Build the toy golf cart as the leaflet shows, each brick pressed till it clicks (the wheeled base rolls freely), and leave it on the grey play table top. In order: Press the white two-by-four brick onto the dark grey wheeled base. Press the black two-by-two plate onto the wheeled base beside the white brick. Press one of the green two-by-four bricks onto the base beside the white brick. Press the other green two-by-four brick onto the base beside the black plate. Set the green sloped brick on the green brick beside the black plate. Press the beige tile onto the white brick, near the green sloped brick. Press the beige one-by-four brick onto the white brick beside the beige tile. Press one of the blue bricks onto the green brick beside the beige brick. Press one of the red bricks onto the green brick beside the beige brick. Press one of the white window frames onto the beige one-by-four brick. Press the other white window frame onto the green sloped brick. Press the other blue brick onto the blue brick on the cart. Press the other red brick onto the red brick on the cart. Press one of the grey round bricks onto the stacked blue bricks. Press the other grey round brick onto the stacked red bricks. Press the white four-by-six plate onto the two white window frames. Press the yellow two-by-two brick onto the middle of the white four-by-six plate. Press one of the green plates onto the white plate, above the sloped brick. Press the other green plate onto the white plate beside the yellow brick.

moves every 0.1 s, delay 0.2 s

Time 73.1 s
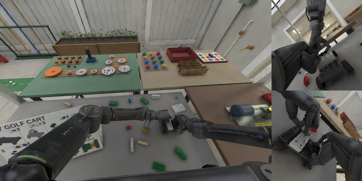C549 R570655314500600500492500600017t514518592i515557592m506538553r491536547l482535543e625566261 L555651317564577496423564494000t518463567i515461604m505463563r492466556l481468550e452594293 E496549

R498498499497498520500 Li501508497
R497499500496498522500
R495501500496498522500 Li501508497
R493502500497498518500
R493503499498499511500
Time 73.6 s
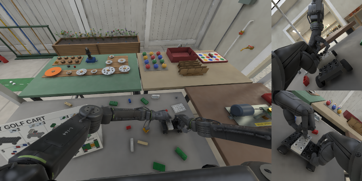C549 R568654314475597496489502599017t514518592i515557592m506538553r491536547l482535543e627563257 L555651317564577496423564494000t518463567i514460604m505463563r492466556l481468550e452594293 E496549

R494503499t502515493i502485494
R496503499
R498502499
hold
Li501505498
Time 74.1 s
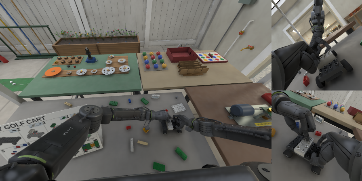C549 R565656314463592493487503599017t515519592i516557592m506538553r491536547l482535543e626564258 L555651317564577496423564494000t518463567i515461604m505463563r492466556l481468550e452594293 E496549

hold
Li500505498
hold
R499500499501501497500 Li500504498
R498501500501502491500e498500508
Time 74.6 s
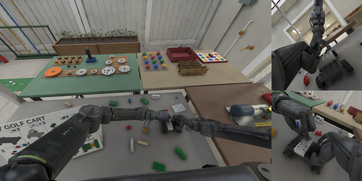C549 R565656314463592493487503599016t515519591i516558592m506538553r491536547l482535543e626564258 L555651317564577496423564494000t518463567i515461604m505463563r492466556l481468550e452594293 E496549

R498501499500502489500
R498501500500501491500 Li501505498
hold
R499501500
R499501499
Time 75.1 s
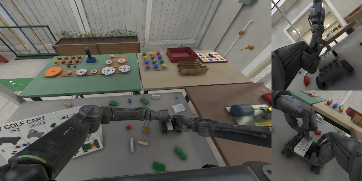C549 R565656314472596494490503599016t515519591i516558593m506538553r491536547l482535543e626565260 L555651317564577496423564494000t518463567i515462604m505463563r492466556l481468550e452594293 E496549

R499502499
R499503499 Li500504498
R499503498
Li500502499
Li500501499
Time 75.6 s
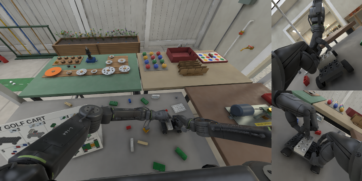C549 R565656314473596494490503599016t516519591i516558593m506538553r491536547l482535543e626565260 L555651317564577496423563494000t518463567i515462604m505463563r492466556l481468550e452594294 E496549

hold
R499503499 Li499501499
R499504499 Li500502498
R499505499 Li500502499
R499506499 Li500501499
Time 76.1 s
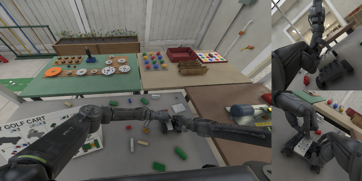C549 R565656314473596494490503599016t516519591i516558593m506538553r491536547l482535543e626565260 L555651317564577496423563494000t518463567i515462604m505463563r492466556l481468550e453594294 E496549

hold
Li499500499
Li499500499
Li499499499
Rt501514495i501484492 Li499499500
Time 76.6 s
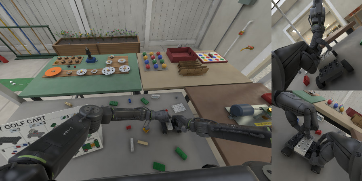C549 R565657314473596494490503599016t516519590i516558592m506538553r491536547l482535543e626565261 L555651317564577496423563494000t518463567i515461604m505463563r492466556l481468550e453594294 E496549

R499503499501500500500 Li499498500
R499502499504500500500 Li499498500
R499501498507500500500 Li499497500
R499501498509500501500 Li498497500
R499501497508500501500 Li498496500
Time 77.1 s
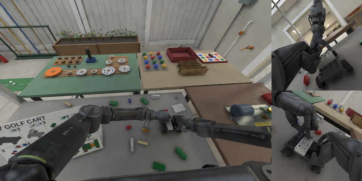C549 R565657314473596497490501599017t516519590i516558592m506538553r491536547l482535543e626565260 L555651317564577496423563494000t518463567i515461604m505463563r492466556l481468550e452594294 E496549

R498502498506500501500 Li498496500
R498504498 Li498495500
R498506499
R498506499 Li498495501
hold
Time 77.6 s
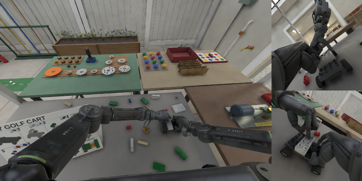C549 R565657314472596505490492599016t516519590i516559592m506538553r491536547l482535543e626566258 L555652317564577496423563494000t518463567i514459605m505463563r492466556l481468550e452594294 E496549

Rt500513497 Li498495501
hold
hold
Li498494501
R498503499 Li498494501
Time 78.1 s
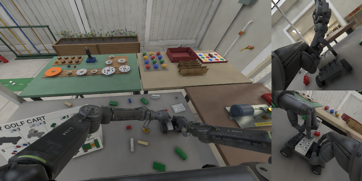C549 R565657314472596505490492599016t516520589i516559592m506538553r491536547l482535543e626567258 L555652317564577496423563494000t518463567i514459605m505463563r492466556l481468550e453594294 E496549

R499501499 Li498494501
R499500499
hold
R498501498i502483491
Li498496500
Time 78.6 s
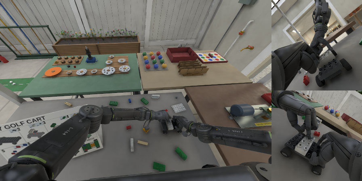C549 R566657314472596505490492599016t516520590i516559592m506538553r491536547l482535543e626566258 L555652317564577496423563494000t518463567i514457605m505463563r492466556l481468550e452594293 E496549

Li498496500
R498501497 Li498496500
R498502497 Li498496500
R498502498 Li498496500
Li498496500
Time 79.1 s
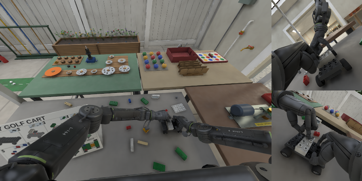C549 R566657314472596505490492599016t516519591i516559592m506538553r491536547l482535543e626566258 L555652317564577496423563494000t518463567i514457605m505463563r492466556l481468550e452594293 E496549

R498503499 Li498496500
R498505499 Li498496500
R498506499 Li498496500
R498507499 Li498496500
L501503498500500500500i498496500
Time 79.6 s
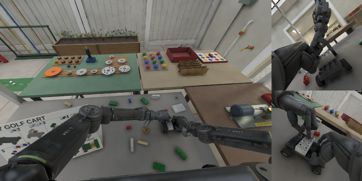C549 R566657314472596505490492599016t516519590i516559592m506538553r491536547l482535543e626566258 L555652317564577496423563494000t518463567i514457605m505463563r492466556l481468550e452594294 E496549

Rt499514496i501483492
hold
hold
R498506500501500500500
hold
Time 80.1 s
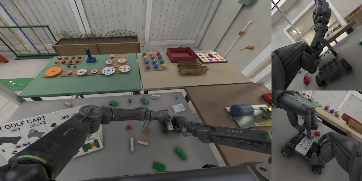C549 R566657314472596505490492599016t515520589i514559592m506538553r491536547l482535543e626566258 L555652317564577496423564494000t518463567i514457605m505463563r492466556l481468550e453594294 E496549

Li499497500
Li499497500
R499506500 Li499497500
Li499498500
R499507500
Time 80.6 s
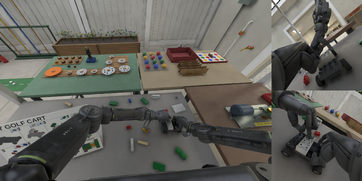C549 R565657314472596505490492599016t515520589i514559592m506538553r491536547l482535543e626567259 L555652317564577496423564494000t518463567i514457605m505463563r492466556l481468550e453594294 E496549

R499509500 Li499498500
R498510500 Li499498500
R498511500 Li499498500
Li499498500
hold
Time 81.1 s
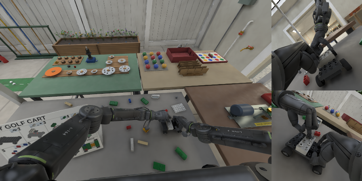C549 R565657314472596505489492599016t515520588i514560592m506538553r491536547l482535543e626567259 L555652317564577496423564494000t518463567i514458605m505463563r492466556l481468550e453594294 E496549

Li499497500
Li499497500
Li499497500
Rt500514498i503481490 Li499497500
R499507500t500517496i504478488 Li499497500
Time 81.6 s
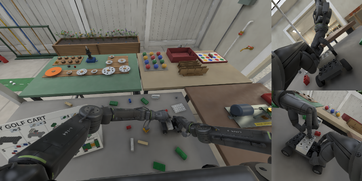C549 R565657314472596505489492599016t515520588i514560592m506538553r491536547l482535543e626567259 L555652318564577496423564494000t518463567i514458605m505463563r492466556l481468550e453594294 E496549

R499504500t501518496 Li499497500
R499502500i505477487 Li499497500
R499499500t500515497i503481491 Li499497500
Rt500506499i501492497 Li499497500
R498499499t500500499i500501500 Li499497500
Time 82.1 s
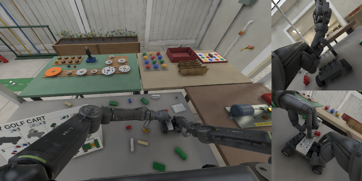C549 R565657314472596505490492599016t515520589i514559593m506538553r491536547l482535543e626566258 L555652317564577496423564494000t518463567i514457605m505463563r492466556l481468550e452594293 E496549

Rt501499500i500502500 Li499497500
Rt501497500i500503500 Li499497500
Rt500497500i500503500 Li499499499
Ri500504500m500500501r500499501l500500501 Li499500499
Rt499499500i500502499m500499505r500498503l501498502 Li499501499
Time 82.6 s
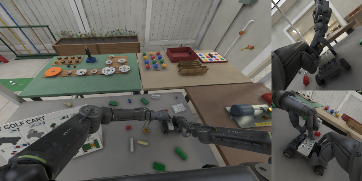C549 R565657313472596505490491599020t515517589i514562593m506538553r491536547l482535543e626566258 L555652316564577496423564494000t518463567i514455606m505463563r492466556l481468550e452594293 E496549

R499499500500500499500t500499501r500499505l500498504 Li500501499
R499496500499500495500t500498501m500500505l500499503 Li500502499
R498492500498500490500t500499501m500500505r500500502 Li500502499
R498489500498500487500t499499501r500500502l501500501 Li500502499
R497488499497500485500m500500503l501500501 Li500502499
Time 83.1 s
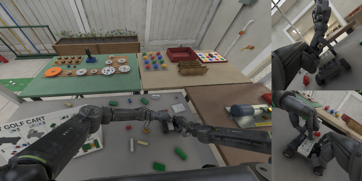C549 R565656313477597505489493599023t515515590i514564592m506537559r491534552l482533547e626566258 L555652317564577496423564494000t518463567i514456606m505463563r492466556l481468550e452594293 E496549

R497490496497501484500r500500502l500500501 Li500502499
R497493493496501484500r500500502l500500501 Li500502499
R498497493497501488500l500500501 Li500502499
Rr500500502l500500501 Li500503499
Rl500500501
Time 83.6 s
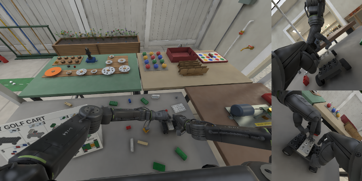C549 R565652312499600501490499599023t514515590i514564592m506537562r492534554l482533548e625567261 L555652317564577496423564494000t518463567i514456605m505463563r492466556l481468550e452594293 E496549

R500499499t500502500i500497499l501500502
Rt500504500i500495500l501500501
Rt500504500i500495500 Li500503498
R499500499i500495500
Rt500502500i500495500
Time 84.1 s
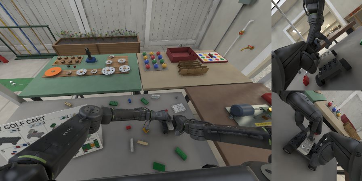C549 R565652312500600500490500599017t514518590i514559592m506537562r492534556l482533550e625567261 L555652317564577496423564494000t518463567i514457605m505463563r492466556l481468550e452594293 E496549

Rt501502500i501495500
Rt501503500i501495500
Rt501503500i501495500
Rt500504500i500495500 Li500502499
Rt500504500i500495500
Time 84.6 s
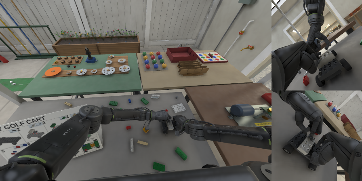C549 R565652312500600500490500599010t515522590i515552592m506537562r492534556l482533550e625567262 L555652317564577496423564494000t518463567i514458605m505463563r492466556l481468550e452594293 E496549

Rt500504500i501495500
Rt500503500i501495500
Rt500503500i501495500 Li500501499
Rt500503500 Li500501499
Rt500504500 Li500501499
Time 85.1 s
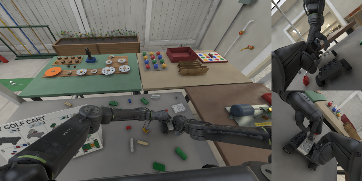C549 R565652312500600500490500599001t515527591i516545592m506537562r492534556l482533550e625567262 L555652317564577496423564494000t518463567i514458605m505463563r492466556l481468550e452594293 E496549

Rt500505500 Li500501499
Rt500505500 Li500501499
Rt500505500i500499500 Li500501499
Rt500505500 Li500501499
Rt500502498i500496498m500500499r500500499l500500499 Li500501499
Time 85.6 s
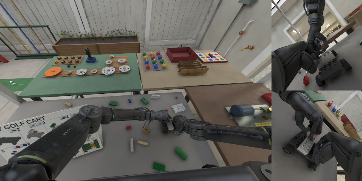C549 R565652312500600500490500599000t515533591i516543592m506537562r492534556l482533550e625567262 L555652317564577496423564494000t518463567i514458605m505463563r492466556l481468550e452594293 E496549

Rt500502498m500500497r500500497l500500498 Li500501499
Li500501499
Rt501503498m500500497r500500498l500500498 Li500501499
R501500500r500500498l500501498
R502501500500499501500 Li500501499
R502504500r500501498 Li500501499
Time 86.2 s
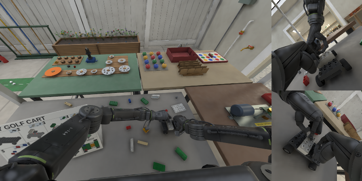C549 R565652312500600500490500599000t515533591i516542592m506537558r492534552l482533547e625567262 L555652317564577496423564494000t518463567i514458605m505463563r492466556l481468550e452594293 E496549

R501507499m500500499 Li500501499
R500507499 Li500500499
R500505499i500498498 Li500500499
R500504499i501498498
R500504499t500502499 Li500501499
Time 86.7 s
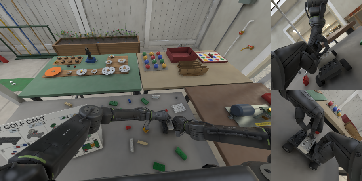C549 R566655312499600500489500599000t515533590i516542591m506537557r492535551l482534546e624568262 L555652317564577496423564494000t518463567i514457605m505463563r492466556l481468550e452594293 E496549

R499505499t500502499 Li500501499
R499506499t501509496i501493496 Li500501499
R500507499t503516490i503487490 Li500501499
R500507500t504520487i504483487m500500498r500500498l500500498 Li500501499
R501509500 Li500501499
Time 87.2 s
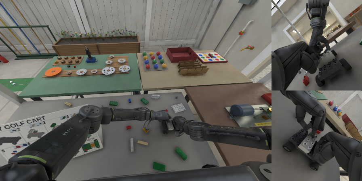C549 R566656312499600500489499599000t515534589i516542590m506537557r492535551l482534546e624568262 L555652317564577496423564494000t518463567i514457605m505463563r492466556l481468550e453594293 E496549

R501510499m500500498r500500498 Li500501499
R501510499m500500498r500501498l500501498
Rm500500498 Li500501499
R501510499m500501498
Ri504483488r500501499
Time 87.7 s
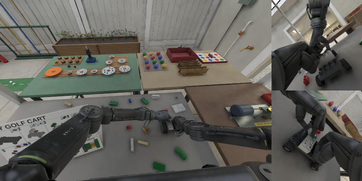C549 R566656313499600501489499599000t515534589i516542590m506537554r492536548l481535543e625569263 L555652317564577496423564494000t518463567i514457605m505463563r492466556l481468550e453594294 E496549

hold
hold
R501508499
R500505499
R500501499t503517491i503486491m500500498r499501498l500501499
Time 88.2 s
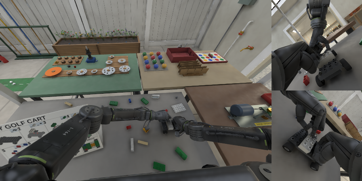C549 R566656312499600501489499599000t515534589i516542590m506538553r492536547l481535543e625569263 L555652317564577496423564494000t518463567i514457605m505463563r492466556l481468550e453594294 E496549

R500498500t502512494i502490494l500501498 Li500500499
R500496501t501506497i501495497m500501498 Li500500499
R499494503t500501500i500499500
R499494505t500501499m500499502r500499501l501499502
R498496506i500499499m500498504r500499503l501499503
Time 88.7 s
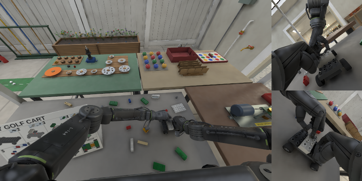C549 R565655312499600500489500599000t514533590i516542591m506539551r491537545l481536541e624568262 L555652317564577496423564494000t518463567i514457605m505463563r492466556l481468550e452594293 E496549

R499501505i501499499m500498505r500499504l501499504 Li500501499
R499505503r500499503l501499503
R500508501m499500502 Li500501499
R499508500r500499501 Li500501499
R499508499m500500501 Li500501499
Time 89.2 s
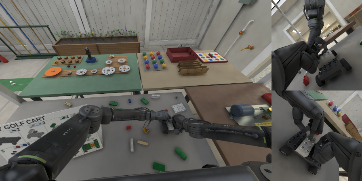C549 R565656314499600500489500599000t514533590i517542591m506537556r491535550l482534545e624569263 L555652317564577496423564494000t518463567i514457605m505463563r492466556l481468550e452594293 E496549

R500510498
R501511498e497503506 L499501498
Re497503506 L499498498i500500499
L499494498
L499491499
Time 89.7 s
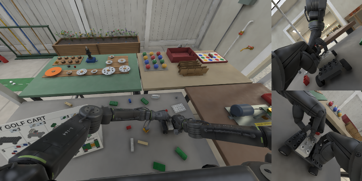C549 R565657315499600501489499599000t514532588i517542588m506537557r491535550l482534545e624569265 L555651317564577496423563494000t518463567i514458605m505463563r492466556l481468550e452594294 E496549

R502506497 L498486499
R501502497 L495482499i499498500
R501499498 L491477499i500499500
R500496498 L486473498
R501491498 L481472498i500499500
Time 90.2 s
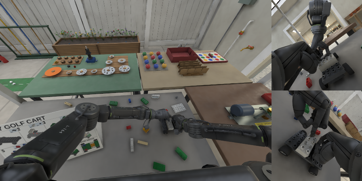C549 R565656315499600500489500599000t514533589i517542589m506537557r491535550l482534545e623568264 L552644316563577496423563494000t518463567i515461604m505463563r492466556l481468550e447590295 E496549

R501485498500500499500 L477473497i500499500
R506478498 L476477497i500499500
R510475498 L478481497i500499500
R510480498 L485488498i499500500
Li499500500
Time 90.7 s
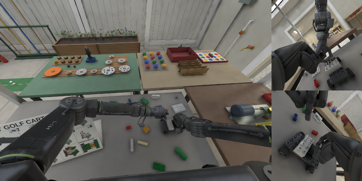C550 R567649314500600500489500599000t514533590i517542591m506537557r491535550l482534545e626564260 L544635315564577496423563494000t518463567i515462604m505463563r492466556l481468550e435584298 E496549

Li500499501
Li500498501
hold
hold
hold
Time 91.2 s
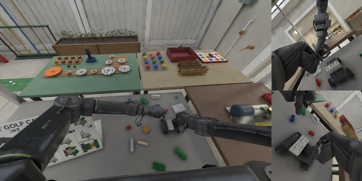C550 R569647314500600500489500599000t514533590i517542591m506537557r491535550l482534545e626562258 L542633315564577496423563494000t518463567i515460605m505463563r492466556l481468550e433583298 E496549

L499482498500498501500
L499463498500495503500
L499445498500493504500
Ri500498499 L499438498500492505500
L500434498500492506500
L500433498500492506500
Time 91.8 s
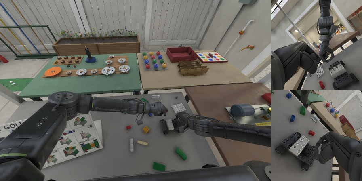C550 R569647314500600500489500599000t514533590i517542591m506537557r491535550l482534545e626562258 L542621315561579500421561489000t518463567i515460605m505463563r492466556l481468550e428573300 E496549

Rt501502499 L500433498500492506500
L500433498500492506500
L497433497499492506500
L492435497499491506500
L478442496499490506500e487430487
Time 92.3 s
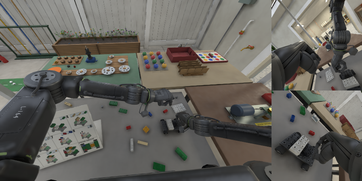C550 R569647314500600500489500599000t514533590i517542591m506537557r491535550l482534545e626562258 L542589315552585507418552478000t518463567i515460605m505463563r492466556l481468550e427548304 E496549

L464452495499490507500e476434478
L449467494498490507500e464447471
L440481494498491507500e456463467
L435492494498491506500e452472463
L434497494498492506500
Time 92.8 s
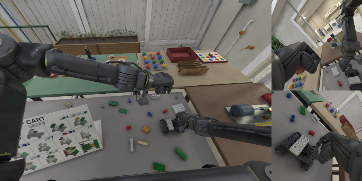C549 R568647314500600500489500599000t514533590i517542591m506537557r491535550l482534545e626562259 L526570314542590512417543464000t518463567i515460605m505463563r492466556l481468550e416524295 E496549

L434500493498492506500
L434500493498492506500
L434501493497492506500
L433500494497491506500e462489443
L434500494497491506500e458509444
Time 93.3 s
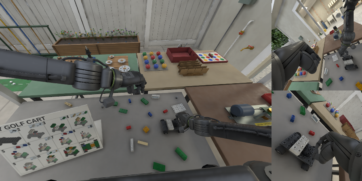C550 R569647314500600500489500599000t514533590i517542591m506537557r491535550l482534545e627562259 L501570311534593515419537454000t518463567i515460605m505463563r492466556l481468550e396515275 E496549

L434500494497492506500e455534447
L434501494497492506500e456551449
L434501494497492506500
L433501494496492506500
L433501494496492506500
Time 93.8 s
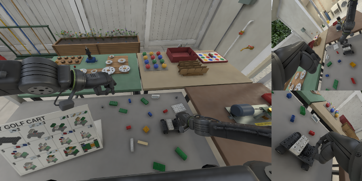C549 R569647314500600500489500599000t514533590i517542591m506537557r491535550l482534545e627562259 L469570309524596515424528441000t518463567i515460605m505463563r492466556l481468550e378528251 E496549

L434500494496492506500
L434501494496492506500
L433501494496492505500
L433501495496492505500
L433500495496491506500e502533473
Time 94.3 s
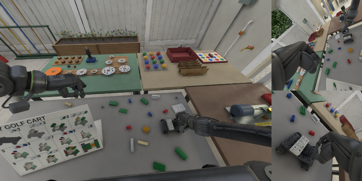C549 R569647314500600500489500599000t514533590i517542591m506537557r491535550l482534545e627562259 L444570307516598512429520432000t518463567i515460605m505463563r492466556l481468550e372548230 E496549

L433500495496491506500e503525477
L433501495496491506500e503519479
L433501495495491505500e503508483
L433502495495491505500e502501483
L435505495495491505500e502496486
